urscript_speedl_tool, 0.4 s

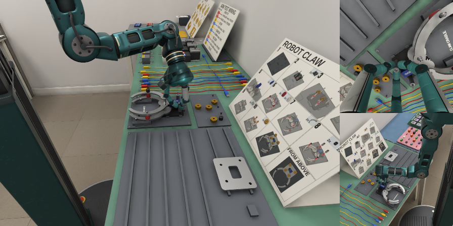R 28 397 607, 5 100 0, -43 2 90, 9, tips 0 -12 152, 11 6 152, -11 7 152. Base. Camera 446, -1 58 81, 100 2 0

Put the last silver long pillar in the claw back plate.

speedl(in_tool([0.001, 0.001, 0.020, 0.00, 0.00, 0.00]), a=5)
rq_move(255)
set_thumb([0.000, 0.000, 0.000])
set_index([0.000, 0.000, 0.000])
set_middle([0.000, 0.000, 0.000])
set_base([0.000, 0.000, 0.000])
